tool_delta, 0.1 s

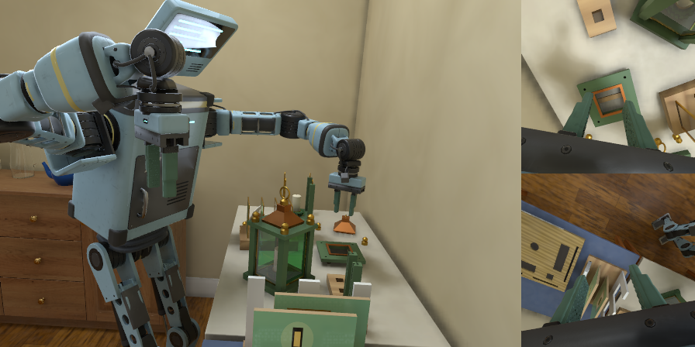R -157 176 612, 0 100 -1, -60 1 80, 56. L 300 408 1212, 0 100 0, -84 0 54, 41. Base. Camera 622, 1 24 97, 100 -5 0

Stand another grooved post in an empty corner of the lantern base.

R500500500500500500500 L500500500500500500500 B492497440
